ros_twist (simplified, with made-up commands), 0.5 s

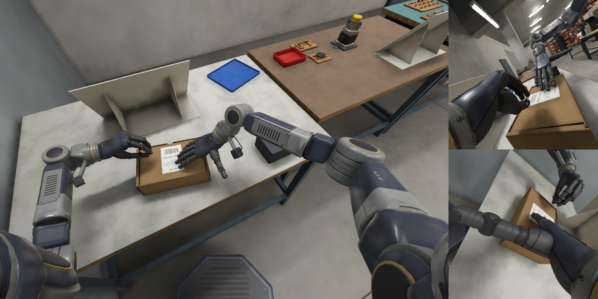R 474 59 845, 1 -3 -100, -17 99 -3, 96, tips 122 2 32, 27 144 96, 4 156 99, -19 146 95, -40 123 85. L 481 266 904, 21 -67 -72, -39 62 -69, 3, tips 15 -37 125, 23 -56 126, 6 -55 126, -10 -40 66, -22 -39 60. Base. Head 0 55. Camera 104 1 1461, 57 0 -82, 0 -100 0

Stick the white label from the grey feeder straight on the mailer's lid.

right_twist: {linear: {x: 0.000, y: 0.001, z: 0.000}, angular: {x: 0.00, y: 0.00, z: 0.00}}
right_gripper: {position: 0.096}
right_thumb: {thumb_x: 0.000, thumb_y: 0.000, thumb_z: 0.000}
right_index: {index_x: 0.000, index_y: 0.000, index_z: 0.000}
right_middle: {middle_x: 0.003, middle_y: 0.010, middle_z: -0.007}
right_ring: {ring_x: 0.000, ring_y: 0.000, ring_z: 0.000}
right_little: {little_x: 0.000, little_y: 0.000, little_z: 0.000}
left_twist: {linear: {x: -0.066, y: 0.028, z: -0.025}, angular: {x: 0.58, y: 0.00, z: -0.21}}
left_gripper: {position: 0.000}
left_thumb: {thumb_x: 0.004, thumb_y: -0.046, thumb_z: -0.020}
left_index: {index_x: -0.006, index_y: 0.025, index_z: -0.010}
left_middle: {middle_x: -0.002, middle_y: 0.025, middle_z: -0.012}
left_ring: {ring_x: 0.000, ring_y: 0.000, ring_z: -0.005}
left_little: {little_x: 0.002, little_y: 0.000, little_z: -0.006}
cmd_vel: {linear: {x: 0.000, y: 0.000}, angular: {z: 0.000}}
head: {pan: 0.00, tilt: 0.00}
